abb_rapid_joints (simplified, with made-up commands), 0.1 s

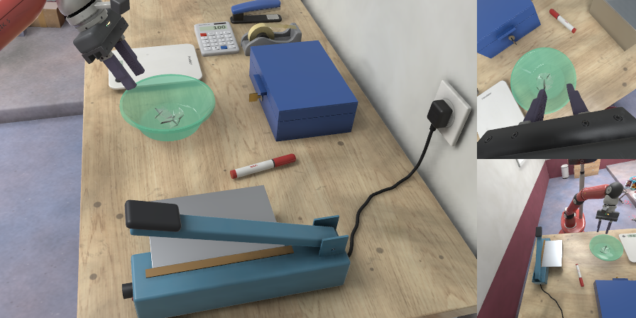R joints -25 29 8 37 -27 95 -134, 615 209 922, 46 -19 -87, -37 -93 0, 40. Torso joints 192. Camera 639 -589 1443, 17 70 -69, 98 -21 2
MoveAbsJ [-25.5,28.9,8.0,37.0,-27.5,94.6,-133.5], v10, fine, tool0;
g_MoveTo 39.8;
Set_torso [191.8];

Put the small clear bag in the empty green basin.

Stop;
